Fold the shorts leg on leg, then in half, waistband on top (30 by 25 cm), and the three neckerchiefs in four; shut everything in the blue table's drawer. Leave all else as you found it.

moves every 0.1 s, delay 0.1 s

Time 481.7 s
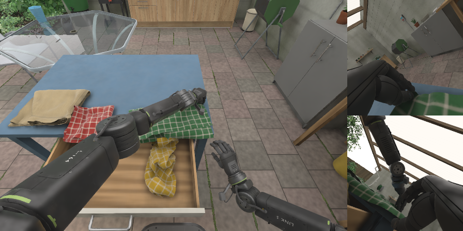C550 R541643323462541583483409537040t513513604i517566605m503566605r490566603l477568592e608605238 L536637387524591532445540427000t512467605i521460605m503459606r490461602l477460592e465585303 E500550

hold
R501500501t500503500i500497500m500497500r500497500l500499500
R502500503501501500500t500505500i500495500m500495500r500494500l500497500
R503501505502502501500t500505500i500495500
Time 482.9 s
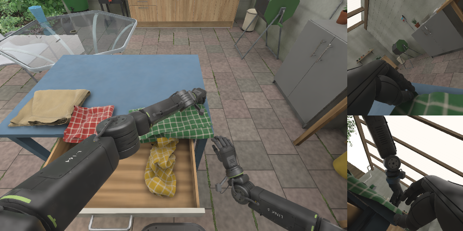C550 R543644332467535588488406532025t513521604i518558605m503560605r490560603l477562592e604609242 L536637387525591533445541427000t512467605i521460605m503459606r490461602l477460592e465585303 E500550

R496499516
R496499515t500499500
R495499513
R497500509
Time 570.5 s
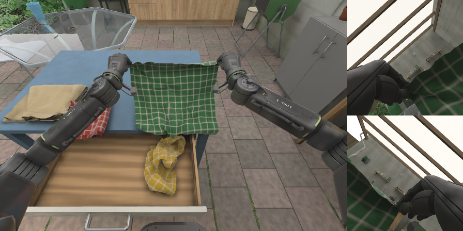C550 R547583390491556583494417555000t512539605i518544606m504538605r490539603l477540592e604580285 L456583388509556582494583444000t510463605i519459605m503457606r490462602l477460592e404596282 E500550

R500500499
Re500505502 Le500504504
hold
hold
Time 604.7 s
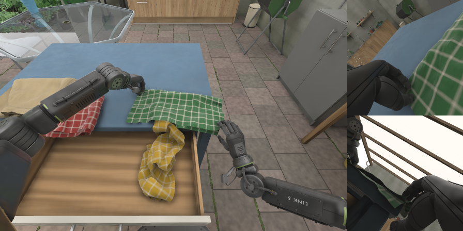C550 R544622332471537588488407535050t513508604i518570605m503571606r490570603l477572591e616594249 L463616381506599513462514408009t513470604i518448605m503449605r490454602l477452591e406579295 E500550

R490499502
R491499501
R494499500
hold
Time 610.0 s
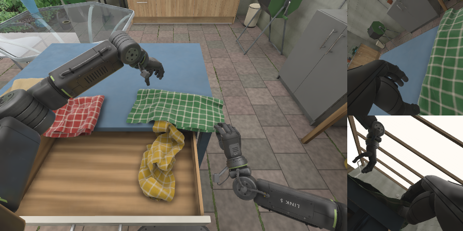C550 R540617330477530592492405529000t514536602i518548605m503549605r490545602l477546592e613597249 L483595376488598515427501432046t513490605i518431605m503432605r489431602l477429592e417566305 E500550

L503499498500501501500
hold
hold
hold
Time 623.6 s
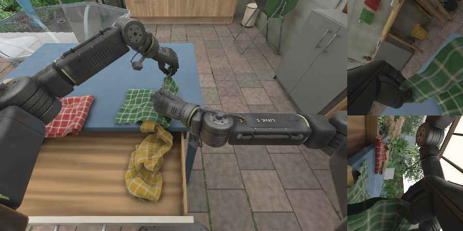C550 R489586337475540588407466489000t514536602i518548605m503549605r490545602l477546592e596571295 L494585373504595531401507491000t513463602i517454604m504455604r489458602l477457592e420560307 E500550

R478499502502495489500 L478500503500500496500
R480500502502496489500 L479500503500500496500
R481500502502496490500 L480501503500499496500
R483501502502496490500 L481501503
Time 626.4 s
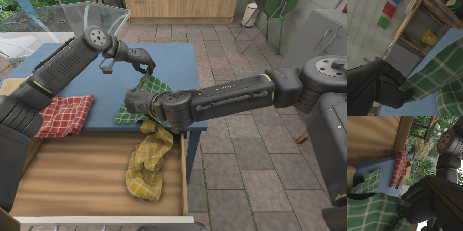C550 R469589340479544587404506474000t514536602i518547605m503548605r490544602l477545592e573547309 L474588377522593530404526489000t514464602i517454604m504455605r489458602l477457592e409568300 E500550

R482508501502496486500 L481510504500500491500
R482509501502496485500 L480512504500500490500
R482510501502496485500 L480513504500500490500
R482512501502496485500 L481514503500500490500
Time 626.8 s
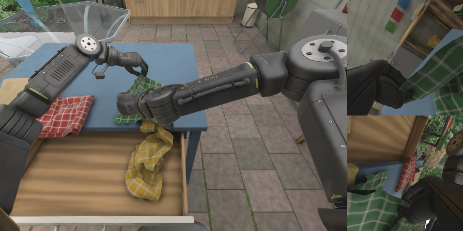C550 R464593341482545587408523469000t514535602i518547605m503548605r490544602l477545592e562539310 L468592378532590529407536489000t514464602i517454604m504455605r489458602l477457592e407573297 E500550

R483513500502496486500 L482515503500500491500
R484514500501496487500 L483516503499500492500
R485515500501496488500i499494498m500497499 L484516503499500492500e503508498
R486515500501497489500 L486517503500500493500
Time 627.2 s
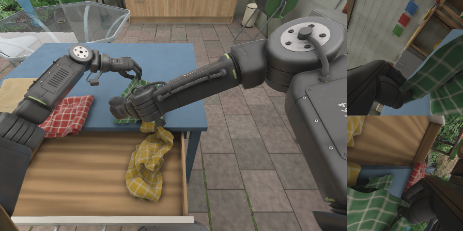C550 R458598342486547587414537466000t514535602i517547605m503548605r490544602l477545592e550534309 L462597380541587528412545489000t514464602i517454604m504455605r489458602l477457592e407577296 E500550

R487515500501497490500i500494498e475504499 L488516502500500493500
R489514499501497491500t501510497e481509500 L490515502500500494500
R492512499501498493500e487512501 L493512501500500495500
R495507498501498496500m501497499r500499500l500499500 L496507500
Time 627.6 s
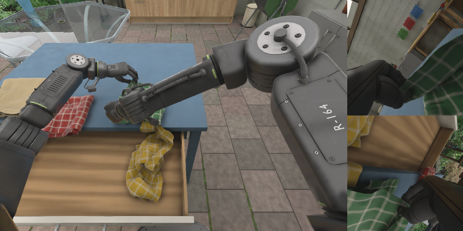C550 R454603343488547588419547464000t514535603i518547605m503548605r490544602l477545592e543535309 L458602381548583528415552489000t514464602i517454604m504455605r489458602l477457592e408580295 E500550

Ri499493498m501496498
Rt500511496l500499500
Rr500499500l500499500
R500499498500500500500i500492497
Rm500496498r500499500l500499500
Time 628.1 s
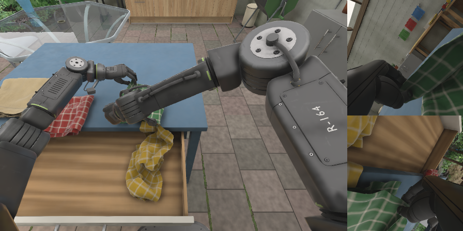C550 R453604343488547588420548464000t514535603i517547605m504547605r490542602l477544592e542536309 L458603381549583528416553489000t514464602i517454604m504455605r489458602l477457592e408580295 E500550

hold
R501499498
R500500498499500500500 L501500500
R499500498497500501500e501504501 L500502501500500501500
R498501499495500502500e502508502 L499505502499500501500
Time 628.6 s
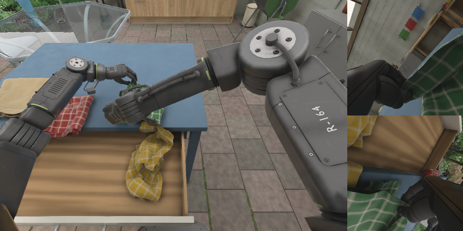C550 R453604343488547587420548463000t514535603i518547605m503547605r490542602l477543592e542536309 L458603381548583528416553489000t514464602i517454604m504455605r489458602l477457592e409580295 E500550

R497502499493501503500e503512503 L498508502
R496504499492501503500e502514503 L498510502499500501500
R496506500491501503500t501512495e502516503 L498512502499500502500
R497509500491500503500e502517503 L499513502
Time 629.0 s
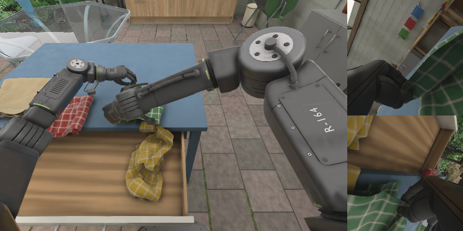C550 R452605343488553584419543461000t513535604i518546605m503547605r490542602l477543592e542540310 L456606382548584527415552488000t514464602i517454604m504454605r489458602l477457592e410581296 E500550

R498511500490501504500e503519503 L500514502499500502500
R499512500491501504500e502520503 L500515501
R499514500e503520502 L501515500
R500516500e501523502 L501515500
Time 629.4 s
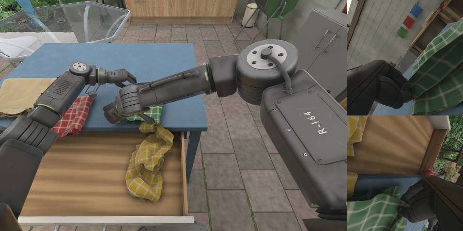C550 R451609344487561578417536458000t513535604i518546605m503547605r490542602l477543592e544546311 L456611382546585526415551488000t514464602i517454604m504454605r489458602l477457592e412581297 E500550

R500517500e502522501 L501513500
R501514500499500500500e501519501 L501509500
L502505499
hold
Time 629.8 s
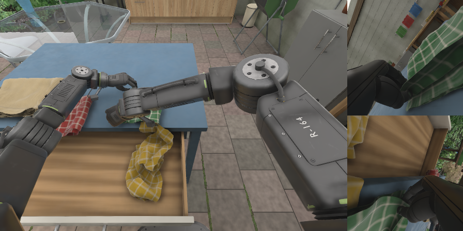C550 R451614345486563577417535457000t513535604i518546605m503547605r490542602l477543592e544552311 L455615383546585526415551488000t514464602i517454604m504454605r489458602l477457592e414582298 E500550

hold
hold
L502502499
hold
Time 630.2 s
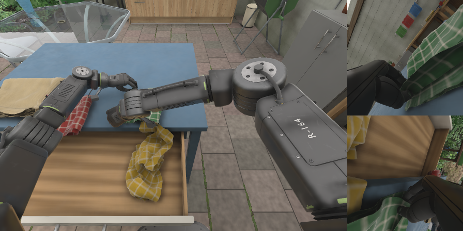C550 R451615345487563577417535457000t513535604i518546605m503547605r490542602l477543592e544552311 L455615383546585526415551488000t514464602i517454604m504454605r489458602l477457592e414582298 E500550

L501502499
R498500498 L499502499
R496501499e496507500 L497501499
R493500499e496512499 L494501498e501498503
R491500499e494514499 L492501498
R490499498e494512498 L490500498
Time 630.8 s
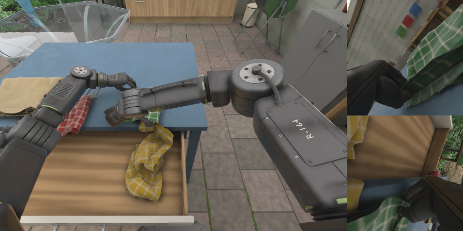C550 R449615345487563577417535457000t513535604i518546605m503547605r490542602l477543592e543555311 L453615383546585526415550488000t514464602i517454604m504454605r489458602l477457592e413581298 E500550

R489500498e490512498 L489500498
R488499499e491511497 L488499499
R488500499e491513497 L488500499
R488499499e490512497 L489499499
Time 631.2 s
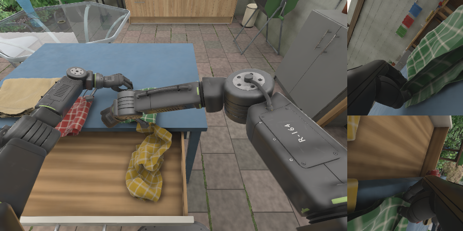C550 R445616345487563577417535457000t513535604i518546605m503547605r490542602l477543592e539559310 L449616383546585526415550488000t514464602i517454604m504454605r489458602l477457592e414581298 E500550

R489499499e490512497 L490499498
R490499499e490510497 L491499498
R492499499e493510497 L493499498
L496499499
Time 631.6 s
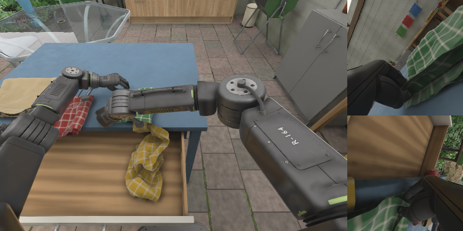C550 R441615345487563576417535457000t513535604i518546605m503547605r490542602l477543592e537562309 L446615382546585526414550488000t514464602i517453604m504454605r489458602l477457592e413580298 E500550

hold
hold
hold
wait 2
Le500493503
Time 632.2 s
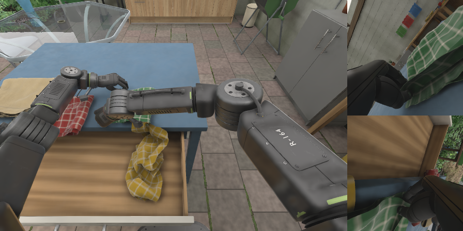C550 R441615345487563577417535457000t513535604i518546605m503547605r490542602l477543592e536563309 L445615383546585526414550488000t514464602i517454604m504454605r489458602l477457592e413579299 E500550

hold
R500499499 L500499498e497490503
R497499499 L497499498e499492504
R494499498e494508497 L494499498
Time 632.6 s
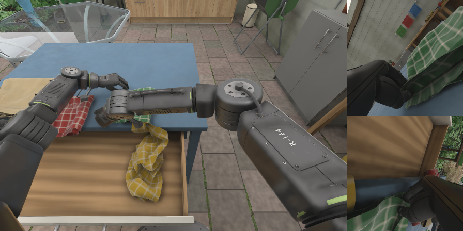C550 R441615345486563577417535457000t513535604i518546605m503547605r490542602l477543592e536563309 L445616383546585526414550488000t514464602i517454604m504454605r489458602l477457592e412577299 E500550

R490499498e489510496 L490499498
R488500498e488514494 L487499497
R486499498e485511494 L485500497
R485500498e484510493 L486500497500501500500
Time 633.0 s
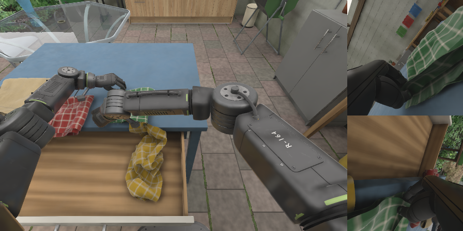C550 R437615345487563576417535457000t513535604i518546605m503547605r490542602l477543592e532567307 L441616382546585526414550488000t514464602i517453604m504454605r489458602l477457592e412575300 E500550

R485499498e484509493 L489502495499502500500e517490510
R485499498e484509492 L487500496500500500500e514487511
R487499498 L486498496501499501500
R489500498 L485497497
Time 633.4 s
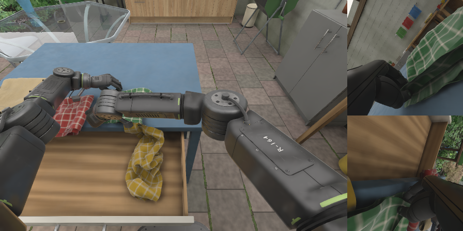C550 R432615344487563576417535457000t513535604i518546605m503547605r490542602l477543592e527569305 L437616382547585525415551489000t514463602i517453604m504454605r489458602l477457592e416572303 E500550

L491497497
hold
R500499499
L502499497
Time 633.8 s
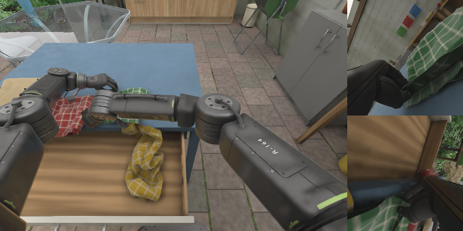C550 R430615344487563577417535457000t513535604i518546605m503547605r490542602l477543592e525569304 L433615382546585526414550488000t514463602i517453604m504454605r489458602l477457592e417571303 E500550

hold
hold
R501498499t501510496i499494498m500497499r500501500l500501500
R502497499t500500499i499502500m500503500r499508501l499506501
R502496499t499489500i500509500m500509500r500512500l499514501
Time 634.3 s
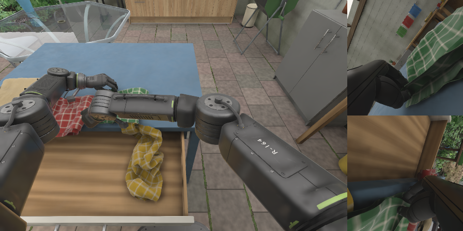C550 R430615344487563577417535457000t513535604i518546605m503547605r490542602l477544592e525569304 L433616382546585526414550488000t514463602i517453604m504454605r489458602l477457592e417571303 E500550

R502495499t499485501i500512500m500511500r500515500l500512500
R502495499t500486501
R503495499t500493500l501506499
R503496499t500498500
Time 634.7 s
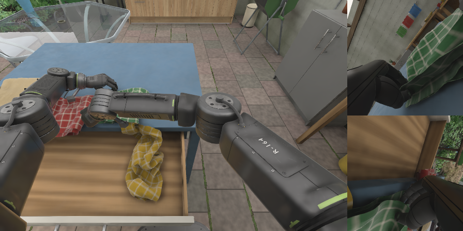C550 R430614344486563577417535457024t513521604i518558605m503558605r489558603l477557592e526569305 L433616382546585526414550488000t514463602i517453604m504455605r489458602l477457592e417571303 E500550

R503496499
hold
hold
R501499499
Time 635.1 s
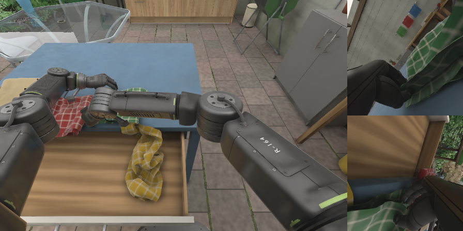C550 R430613344486563577417535457026t512520604i518559605m503559605r489559603l477561592e526568305 L433616382546585526414550488000t514463602i517453604m504455605r489458602l477457592e417571303 E500550

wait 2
R501498497
R501496494
R501494491
R501493490
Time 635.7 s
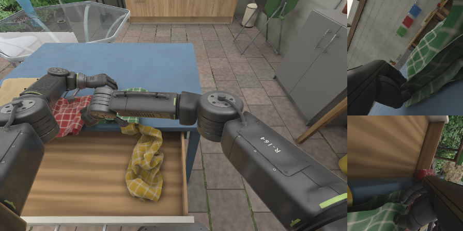C550 R430612343487563577417535457026t512520604i518559605m503559605r489559603l477561592e527568305 L433616382546585526414550488000t514463602i517453604m504455604r489458602l477457592e417571303 E500550

R501492488
R501492487
R501491486
R501490487
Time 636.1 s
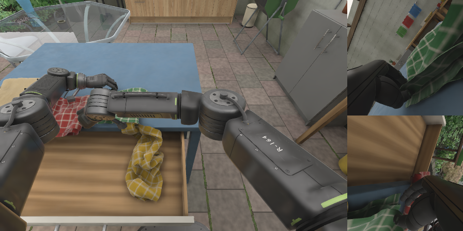C550 R430610339487563577417535457026t512520604i518559605m503559605r489559603l477561592e527567306 L433616382546585526414550488000t514463602i517453604m504455604r489458602l477457592e417571303 E500550

R501489487
R501490487
R501490488
R501491489
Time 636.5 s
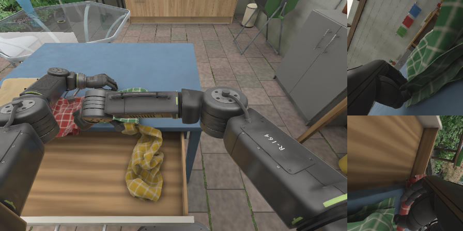C550 R430607335486563577417535457026t512520604i518559605m503559605r489559603l477561592e528566306 L433616382546585526414550488000t514463602i517453604m504455604r489458602l477457592e417571303 E500550

R501492491
R501493492
R501495495
hold
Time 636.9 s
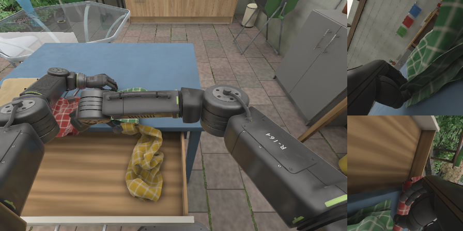C550 R430604333486563577417535457026t512520604i518559605m503559605r489559603l477561592e528565306 L433616382546585526414550488000t514463602i517453604m504455604r489458602l477457592e417571303 E500550

hold
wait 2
R503497498 L502498497t500494498
R505495497 L501497497t500499500i500502499m500499500r500496500l499497500
R507492496 L501496497t499508502i501495501m500493501r500489501l499490500
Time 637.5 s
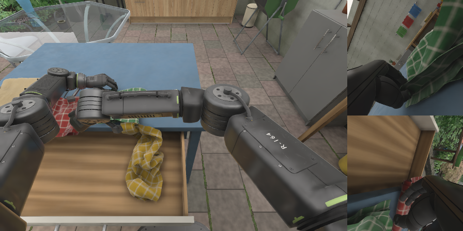C550 R431604332486563577417535457026t512520604i518559605m503559605r489559603l477561592e529564307 L433615382546585526414550488000t514463602i517453604m504455605r489458602l477456592e417571303 E500550

R508491496 L501495497t499514503i501491501m500489501r500486501l500488500
R509490495 L501494498t499515502i501491500r500490500l500490500
R509489495 L500494498t499509501i500494500r500494499l500493500
R509490496 L501495498t500506501l501496500
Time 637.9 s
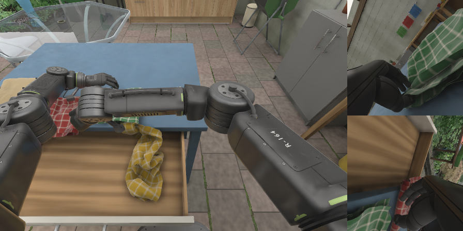C550 R433601331486563577417535457026t512520604i518559605m503559605r489559603l477561592e531563308 L433614382546585526414550488020t513476604i518444605m504444606r489444602l476443592e416570303 E500550

R507491497 L501496497t500504501
R505494498 Lt500503500
R503497498
Lt500501500
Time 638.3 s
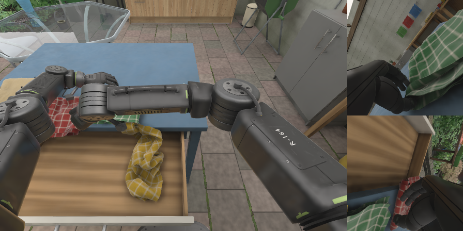C550 R435599330486563577417535457026t512520604i518559605m503559605r489559603l477561592e533562308 L433614382546585526414550488024t513480605i518443605m504444606r489443602l477441592e415570302 E500550

Lt500499500
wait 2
Lt500499500
R502499499500500501500 L501498497
R505496499499502502500 L499498498499499500500
R509494499498505504500 L498497499499497501500
